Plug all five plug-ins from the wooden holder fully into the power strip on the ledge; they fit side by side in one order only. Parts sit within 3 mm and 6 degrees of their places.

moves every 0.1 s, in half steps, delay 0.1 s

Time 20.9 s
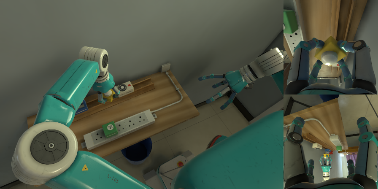C558 R576639334439579494451456425126t500427623i572500623m500572623r428500623e658638372 L472647336503600505407501536043t500527622i526500622m500471622r474500622e460579261

L528498468500588500500
L527498470500588500500
L528498471500590500500
L530496470502590499500
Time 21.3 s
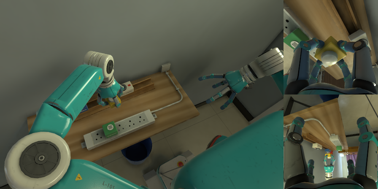C558 R576639334439579494451456425126t500427623i572500623m500572623r428500623e658638372 L478647329506600503448501585043t500527622i526500622m500471622r474500622e458581257

L530496470502588499500e494504490
L528498468500588500500e496500493
L530498470500588500500e496504495
L530498470499588498500e496506495
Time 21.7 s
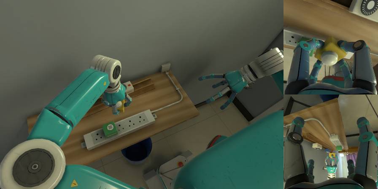C558 R576639334439579495451456425126t500427623i572500623m500572623r428500623e658637372 L484646323507600499512500599043t500527622i526500622m500471622r474500622e456582255

L527498470499588498500e496506495
L528496471502584499500e496504495
L527496473502580499500e497502497
L522496476500568500500
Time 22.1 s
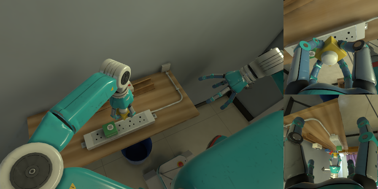C558 R576639334439579494451456425126t500427623i572500623m500572623r428500623e658637372 L490647317505600495569500572043t500527622i526500622m500471622r474500622e455583254

L516498484500548500500
L509498489500528500500
L505498493500512500500
hold
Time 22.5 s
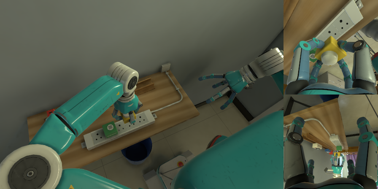C558 R576639334439579494451456425126t500427623i572500623m500572623r428500623e658638372 L494647313503600494591500541043t500527622i526500622m500471622r474500622e455583254

hold
hold
L502518499
L503542500
L503552500
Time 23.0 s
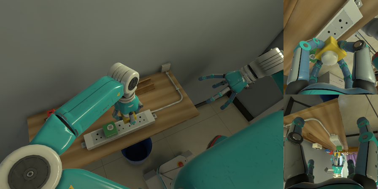C558 R576639334439579495451456425126t500427623i572500623m500572623r428500623e658637372 L494648313503600494592500540043t500527622i526500622m500471622r474500622e455584254

L502548499
L500536497i460499471m500543468r540499472
L500524497
L502516499
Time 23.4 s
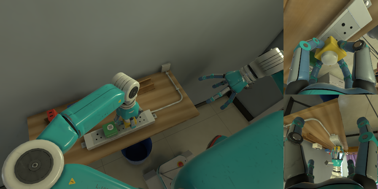C558 R576639334439579495451456425126t500427623i572500623m500572623r428500623e658638372 L494659313503600493592500540043t500527622i526500622m500471622r474500622e454588257

L502510499
L500506497
L500502497
hold
